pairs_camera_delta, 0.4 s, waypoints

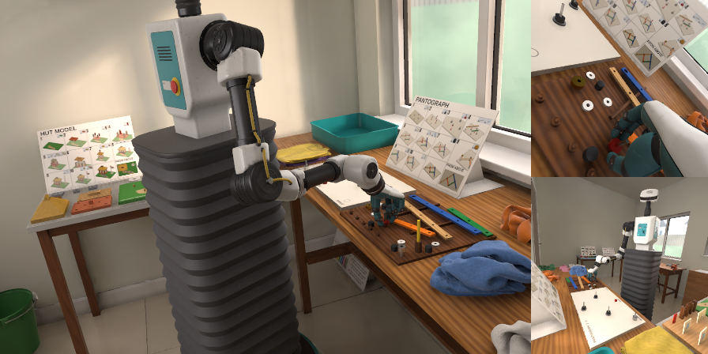R 352 127 1324, 13 93 34, 79 -30 53, 20, tips 15 29 124, 24 63 126, 6 64 125, -10 40 66, -21 39 60. Base. Camera 634, -12 -93 -34

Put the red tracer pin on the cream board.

position x=+0 y=+1 z=+0 grip=-4 thumb thumb_x=+0 thumb_y=+1 thumb_z=+0 index index_x=+0 index_y=-5 index_z=+0 middle middle_x=+1 middle_y=-5 middle_z=+0 ring ring_x=+0 ring_y=+0 ring_z=-1 little little_x=+0 little_y=+0 little_z=-1 | base forward=+0 left=+0 turn_left=+0.0
